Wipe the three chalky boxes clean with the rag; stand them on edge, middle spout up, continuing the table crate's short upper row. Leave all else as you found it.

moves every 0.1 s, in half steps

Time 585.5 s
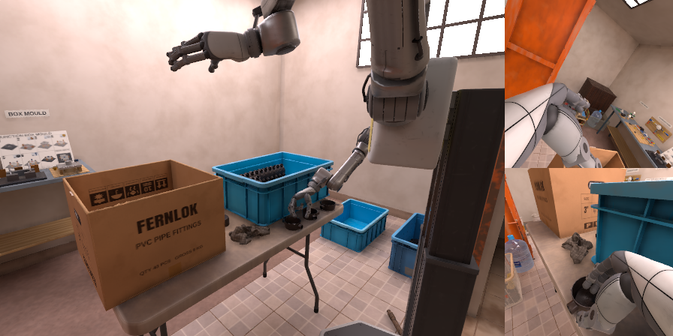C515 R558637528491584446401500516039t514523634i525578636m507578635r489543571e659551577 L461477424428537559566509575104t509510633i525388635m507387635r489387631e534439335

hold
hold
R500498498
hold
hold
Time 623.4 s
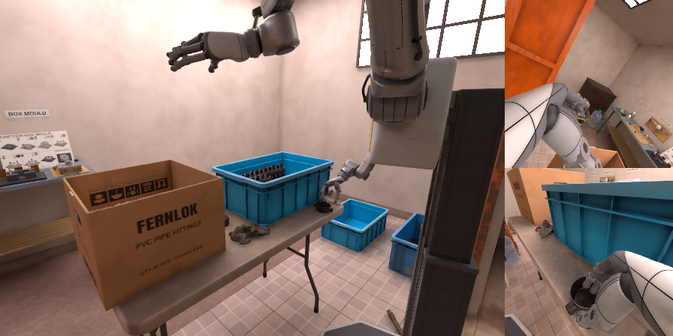C515 R609637574486584448403500526038t514523634i525579635m507578635r489543571e689527576 L461477425428537559566509575104t509510633i525388635m507387635r489387631e534439335

R502496498500496500500
hold
hold
hold
hold
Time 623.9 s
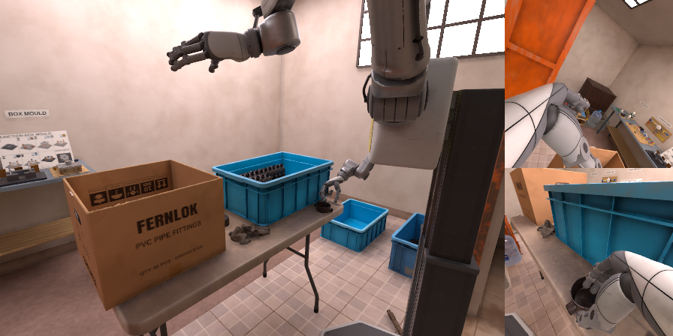C515 R609637574486584447403500525038t514523634i525579635m507578635r489543571e688527576 L461477425428537559566509575104t509510633i525388635m507387635r489387631e534439335

R500498498
hold
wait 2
R495510497500494500500t500501500m500498500
R489524498500490500500t501505500i500496500m500495500
R492530500500492500500
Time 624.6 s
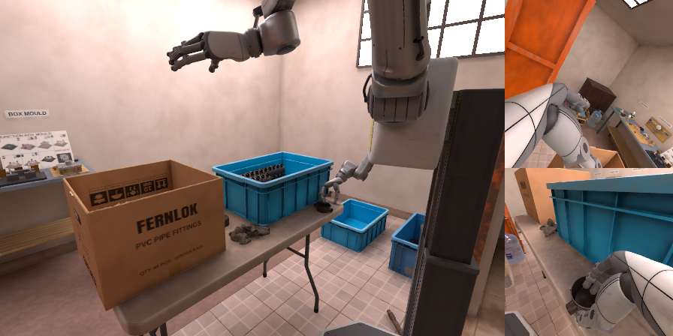C515 R607640573488584447402500521036t514525634i525578635m507576635r489543571e685530577 L462477425428537559566509575104t509510633i525388635m507387635r489387631e534439335

R498528500t501504500m500495500
R502526498t501504500i500496500m500495500
R502524498m500495500
R502514498t501504500i500496500m500495500
Rt501504500i500496500m500495500
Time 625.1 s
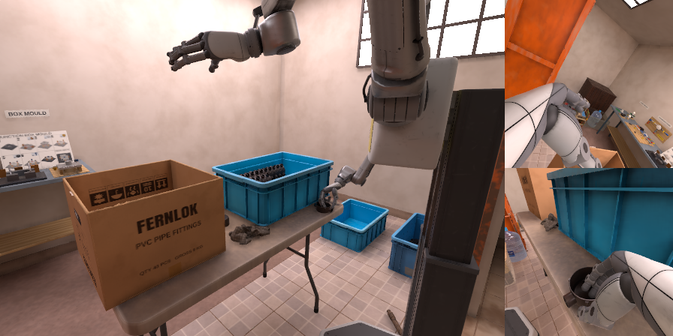C515 R607647573489584446402500519022t515531634i525572635m507568635r489543571e682536576 L462477425428537559566509575104t509510633i525388635m507387635r489387631e534440335

Ri500496500m500495500
Rt501504500i500496500m500495500
Rt501504500i500496500m500495500
Rt501504500i500496500m500495500
Rt501504500i500496500m500495500
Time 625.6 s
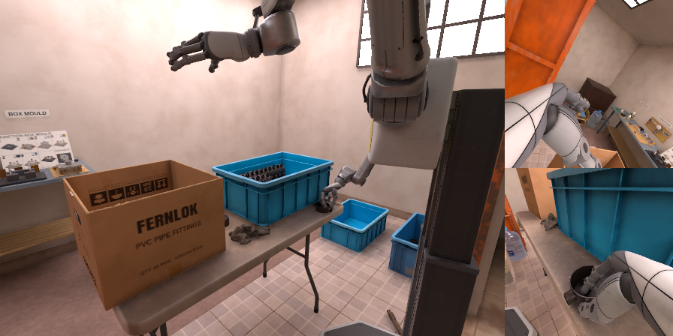C515 R607647573489584447402500519009t516537634i525565635m507560635r489543571e682536576 L461477425428537559566509575104t509510633i525388635m507387635r489387631e534439335

Rt501504500i500496500m500495500
Rt501504500i500496500m500496500
R502494498t500499500i500496500m500500499
R501478496i500496500m500500499
R503454495500498502500i500495500
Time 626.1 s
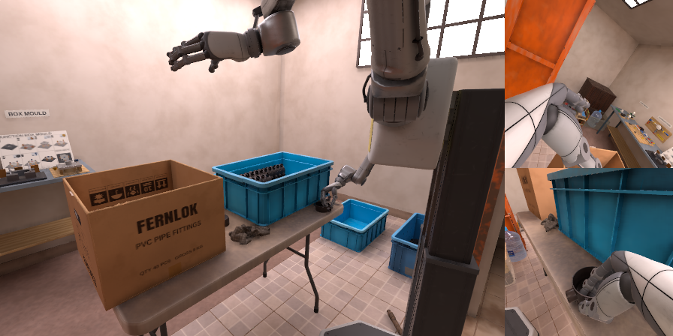C515 R607645573489584447402500519004t516538634i525559635m507558635r489543571e683534577 L461477425428537559566509575104t509510633i525388635m507387635r489387631e534439335

R506426490505490515500t500501500i500497500
R507404484513482530500t501512497i499497498m499495498r500500499
R500386480520476543500t500502500i500499500m500499500r500500501
R491376477526474552500t500503500i500499500m500498500
R481380480532476554500t500501501r500500501
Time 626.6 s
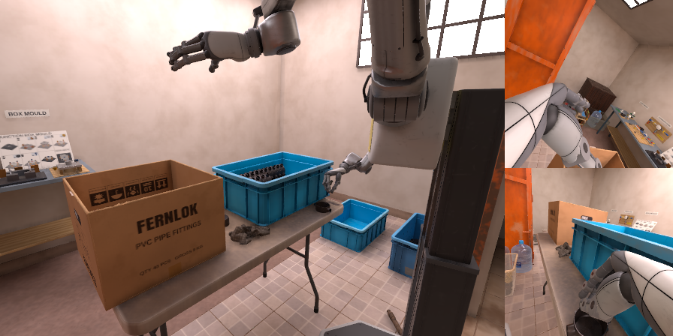C515 R606618570472586456405469500000t517542634i525556635m507555635r489543571e696519574 L462477425428537559566509575104t509510633i525388635m507387635r489387631e534439335

R472386484537480555500t500503500i500499500
R461394490542482552500
R452402494547486547500t501512496i499494498m499494498r500500498
R441412503554492539500t502522490i497489495m499489494r500500497
R433420511558496532500t502524490i497488495m499489494r500500497
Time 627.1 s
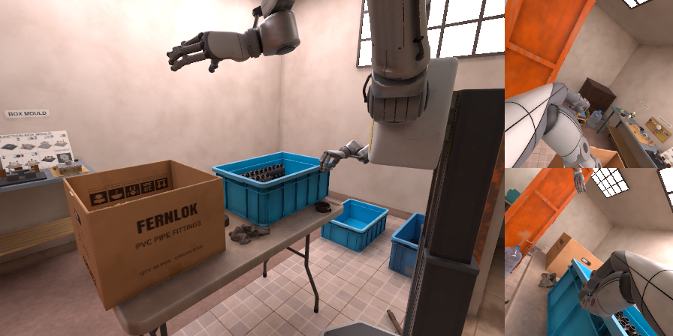C515 R593590570440579486428440466000t518546633i526555635m506552634r489543570e706516566 L461477425428537559566509575104t509510633i525388635m507387635r489387631e534439335

R429432520564496521500t501514495i498492497m500495497r500500497
R424444527566498510500t501503499i499497499m499500500r500500497
R421456532566498500500t500499500i499498500m500502501r500500497
R422466536565496490500r500501497
R427476541564492484500i499498499
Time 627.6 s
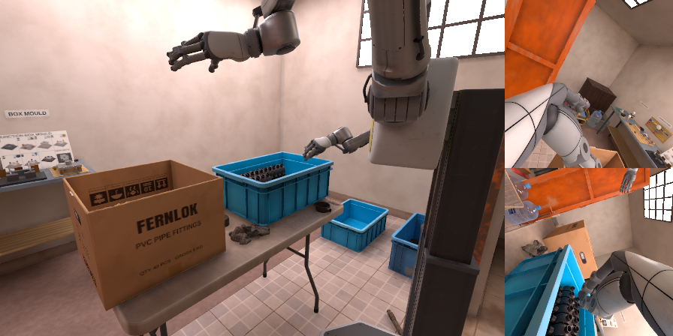C515 R571576580436570530434468432000t518545634i526556636m506552634r489544565e700518571 L461477425428537559566509575104t509510633i525388635m507387635r489387631e534439335

R432482544559490481500r500501499
R447488538547488481500
R462494533535488484500
R471498529530488485500r500500501
R471498527528488486500
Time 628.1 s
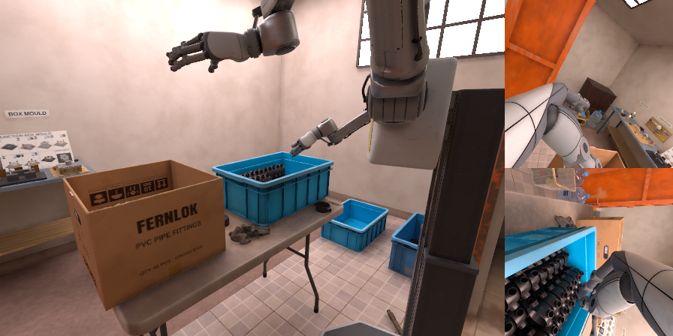C515 R557574591441562552440510420000t518545634i526556636m506552634r489545564e679502586 L461477425428537559566509575104t509510633i525388635m507387635r489387631e534439335

R471498529527486484500
R472500531525484484500
R472502531526482486500
R472506531526480486500
R468510540529472483500
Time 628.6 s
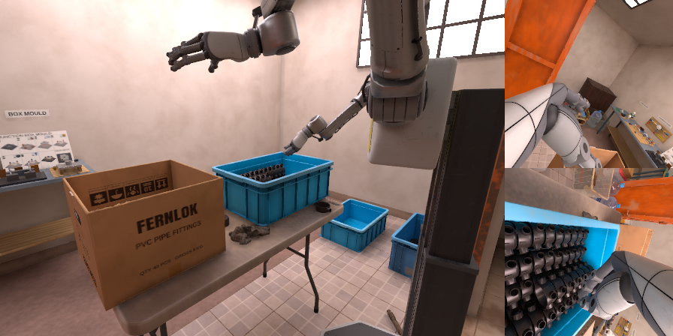C515 R548574600440555558457538418000t518545634i526556636m506552634r489545565e661488592 L461477425428537559566509575104t509510633i525388635m507387635r489387631e534439335

R464512551535464480500i499497499
R462514560537456482500
R463520563536448486500
R469524564534444488500
R477526562531442493500
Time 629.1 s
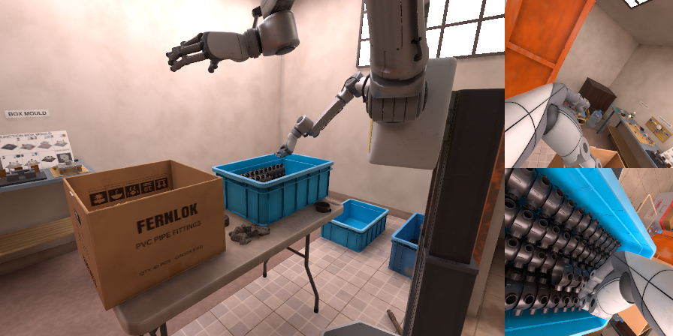C515 R537579616423546544500569427000t518545634i526556636m506552634r489545565e640483594 L461477425428537559566509575104t509510633i525388635m507387635r489387631e534440335

R482530559528440498500e456546506
R485532554525440503500
R488534550524438507500
R491538545523438509500
R493544534521440510500
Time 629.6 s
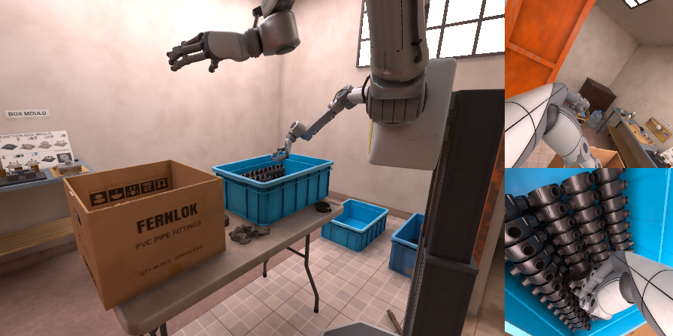C515 R532589629407537502533584456000t518545634i526555636m506552634r489545565e630500595 L461477425428537559566509575104t509510633i525388635m507387635r489387631e535440335

R495548522519444512500
R495548507512462510500
R495542497505486505500
R497526495502498502500
R499508496
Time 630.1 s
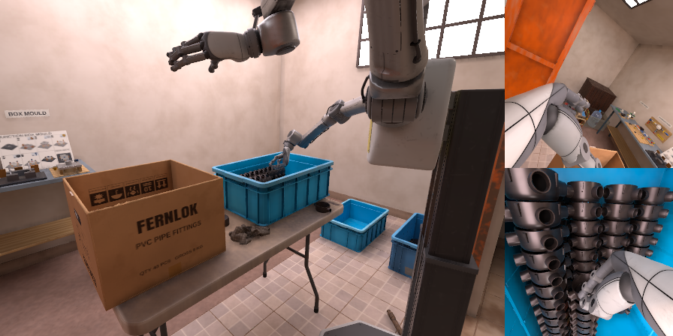C515 R531601631408532478537589474000t518545634i526555636m506552634r489545565e621518592 L461477425428537559566509575104t509510633i525388635m507387635r489387631e535441335

hold
hold
hold
hold
hold
R503496497
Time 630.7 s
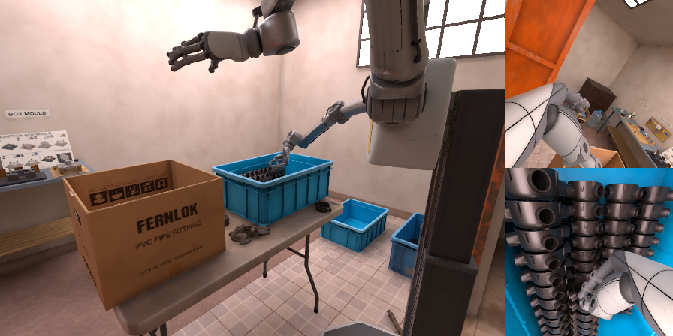C515 R530601631408532478537589474000t518545634i526555636m506552634r489545565e621518592 L461477425428537559566509575104t509510633i525388635m507387635r489387631e535440335

hold
hold
hold
R509482504500502502500t500501499i500499499m501501500
R516466509501508504500t499492501i501508501m501511502r500500502
R523462503500526516500t496479501i501522502m501520502r500499505
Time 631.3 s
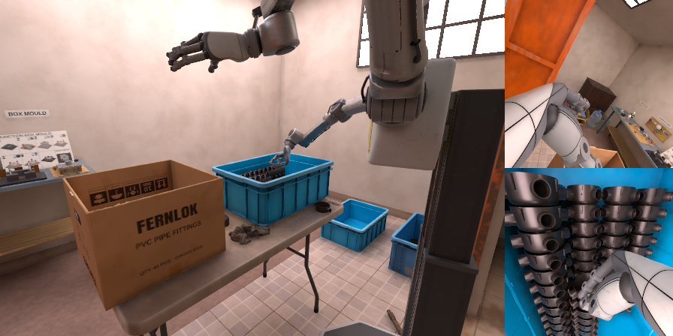C515 R532597632407531481535590473000t518544633i526557635m507555634r489545566e624514593 L461477425428537559566509575104t509510633i525388635m507387635r489387631e535440335

R527464494498542529500t496476501i502529501m500529501r500499506e602474508
R536460486494550536500t497480499i499520499
R540456477488552539500t498489499m500513499
R545458470482546539500
R544458466477538536500
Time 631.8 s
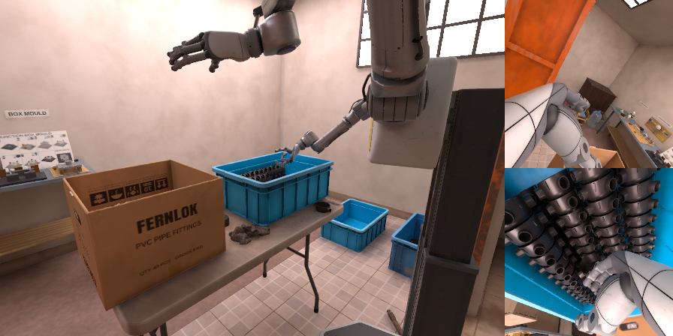C515 R541585630402501522492591459050t513518634i526584636m507584635r489544571e657514592 L462476425428537559566509575104t509510633i525388635m507387635r489387631e534439335

R551458462470534533500i500501500
R565456451458530532500
R576454444446526526500e604514453
R580458444441520519500e586472465
R578464444437514510500e563436480
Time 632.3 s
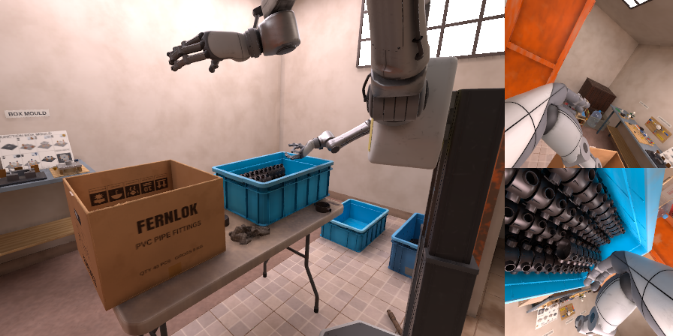C515 R559574618413496549459561432051t513517634i526585636m507585635r489544572e685519580 L462476425428537559566509575104t509510633i525388635m507387635r489387631e534439335

R576470444435508502500
R572478447433506494500
R569484452434504488500
R568488456436504481500
R569492458438504477500
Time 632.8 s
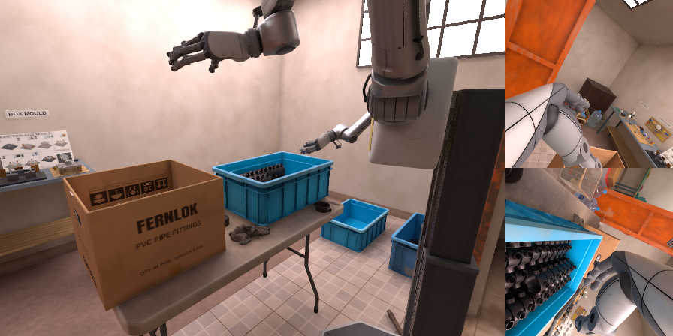C515 R578570605418534546456515412051t513517634i526585636m507585635r489544572e688486580 L461477425428537559566509575104t509510633i525388635m507387635r489387631e534439335

R565496459437504475500
R563502462439506472500
R562510466440508470500
R562516466442508468500
R558524467443510465500
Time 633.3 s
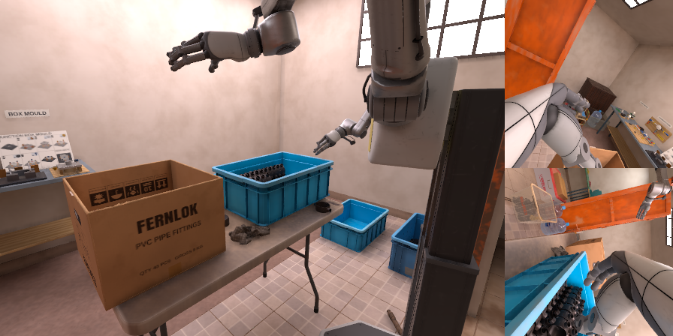C515 R596573594435574520449478417051t513517634i526585636m507585635r489544572e683471578 L461477425428537559566509575104t509510633i525388635m507387635r489387631e534439335

R555530470445514463500
R553538470446518461500
R549544471448522460500
R545554474451526462500
R540564477455530461500
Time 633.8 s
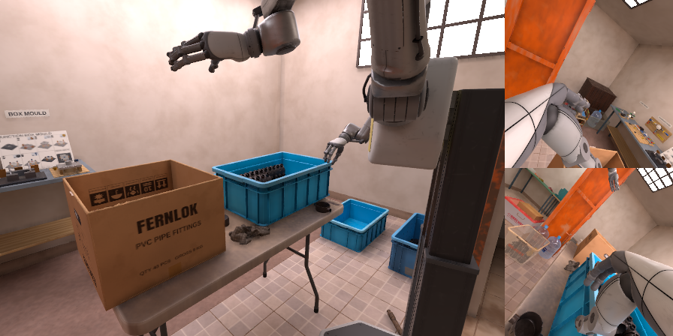C515 R610586585467593486425465444051t513517634i526585636m507585635r489544572e688480579 L461477425428537559566509575104t509510633i525388635m507387635r489387631e534439335

R532572479457534462500
R525582482461540463500
R515590486464544465500
R506596490466548468500
R497598495471552471500
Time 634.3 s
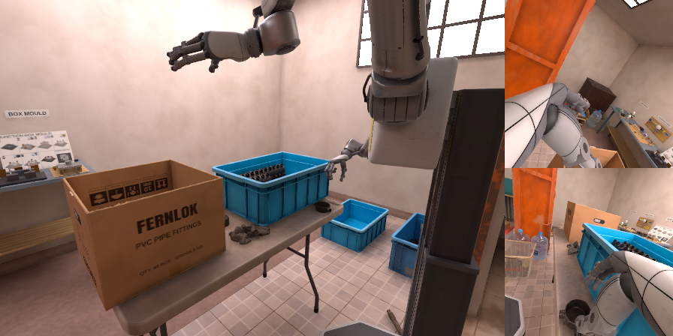C515 R617610580488590459402482489051t513517634i526585636m507585635r489544572e691502579 L462477425428537559566509575104t509510633i525388635m507387635r489387631e534439335

R489594498474552475500
R490574500479546480500
R498546498487538487500
R502522498492526492500
R503506495
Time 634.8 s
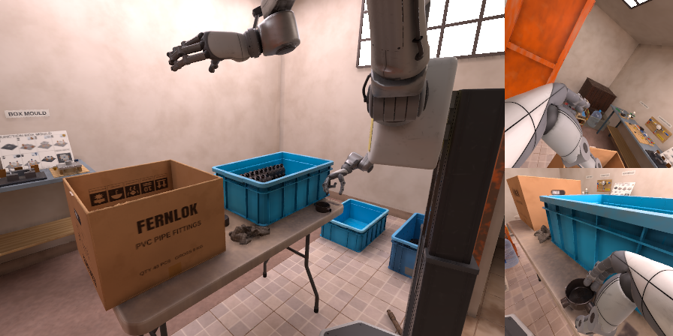C515 R615628580484584447404500529051t513517634i526585636m507585635r489544572e692517577 L461477425428537559566509575104t509510633i525388635m507387635r489387631e534439335

hold
hold
hold
R488512492t501503500i500496500m500497500
R474528483t501505500i500495500m500495500
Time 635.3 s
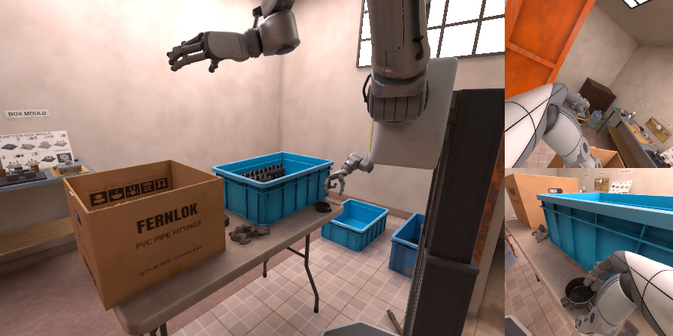C515 R614629579484584448405500530050t513517634i526584636m507584635r489544572e692518577 L461477425428537559566509575104t509510633i525388635m507387635r489387631e534439335

R467540479i500495500
R465544479t501504500i500494500m500495500
R471546480t500503500i500494500m500495500
R482544485502500500500t500503500i500494500
R490540492t500503500i500494500m500495500
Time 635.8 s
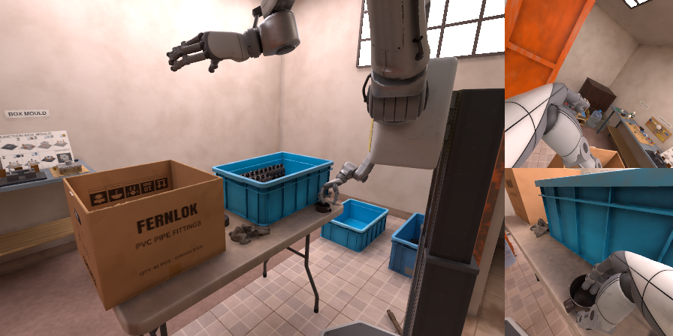C515 R606641574484584448404500530035t514523634i526574636m507576635r489544572e687532575 L461477425428537559566509575104t509510633i525388635m507387635r489387631e534439335

R499534496t500503500i500494500m500495500
R502520500t501503500i500494500
Rt501503500i500494499m500495500
Rt501504500i500494499m500495500
Ri500495500m500495500
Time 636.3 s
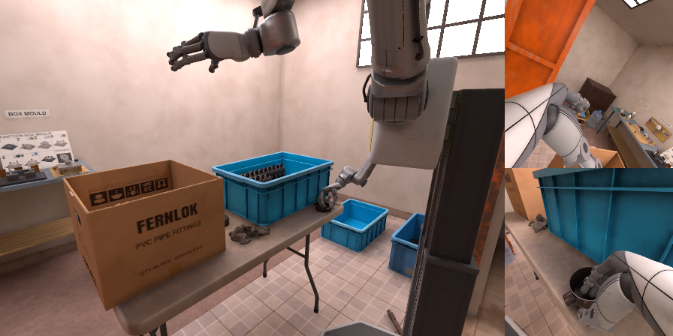C515 R606646574484584448404500530023t515528634i526565635m507569635r489544572e685536574 L461477425428537559566509575104t509510633i525388635m507387635r489387631e534439335

Rt501504500m500495500
Rt501504500i500496500m500495500
Ri500495500m500495500
Rt501504500i500495500m500495500
Rt501504500i500495500m500495500
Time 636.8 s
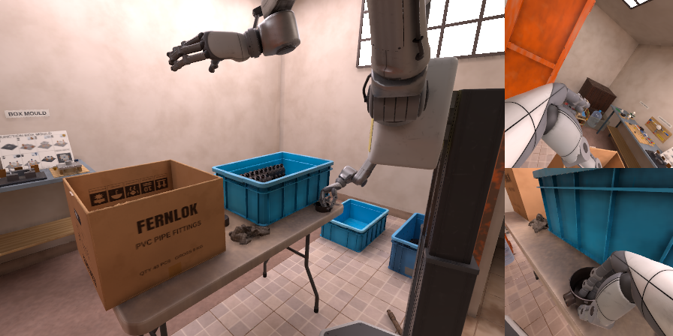C515 R606646574484584448404500530010t516533634i526558636m507561635r489544572e685536574 L461477425428537559566509575104t509510633i525388635m507387635r489387631e534439335

Rt501504500m500495500
Rt501504501m500495500
Rt501504501
Rt500504499i499497499m499498499
Rt501514495i498492497m499494496r500500497
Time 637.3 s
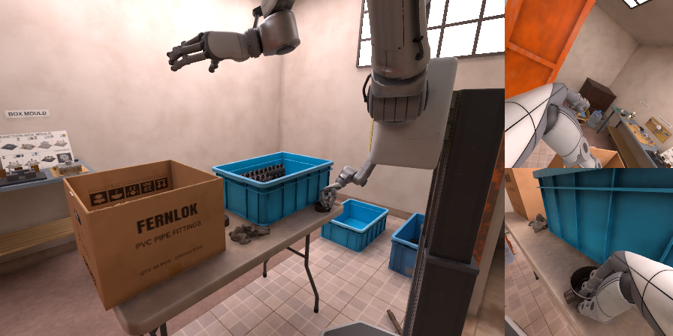C515 R606646574484584448404500530002t516537635i526556636m507556636r489544572e685536574 L461477425428537559566509575104t509510633i525388635m507387635r489387631e534439335

Rt502524489i496487494m499489493
Rt503526488i496487494m499488493r500500497
R502494498t503527489i496486495m498487494r500500497
R503478495t502526490r500500497
R505456493503498503500t502526489i496486494r500500497
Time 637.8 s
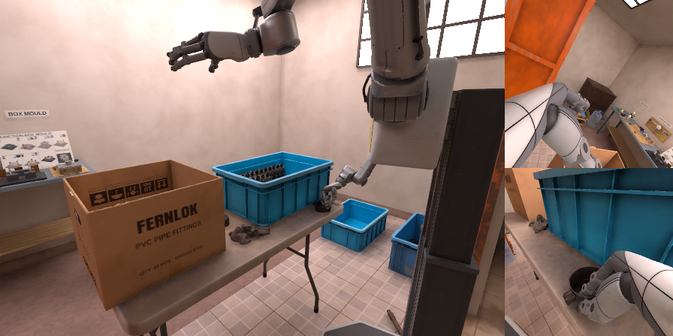C515 R606645574484584448404500530000t517539634i526553635m509554635r489544567e686534575 L461477425428537559566509575104t509510633i525388635m507387635r489387631e534439335

R506430490507490513500t503527489m496488493r500501497
R505410485513482524500t503527489i496488495r500501497
R499394478522474534500t503527489r500501497
R492384473528470543500t502526489i497486494r500501497
R484384475533470546500t502526489
